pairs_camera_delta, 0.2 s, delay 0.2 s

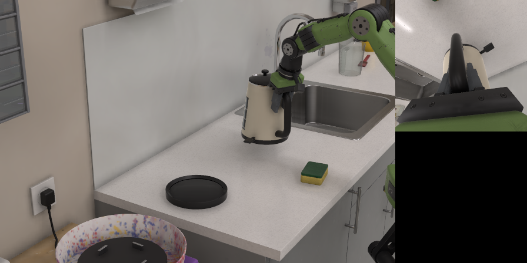R 261 -79 2088, -13 78 61, -89 18 -42, 28. Camera 900, -1 -93 -38

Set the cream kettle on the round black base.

position x=-35 y=+14 z=-46 rotation rx=+1.2 ry=-9.4 rz=-3.3 grip=-28
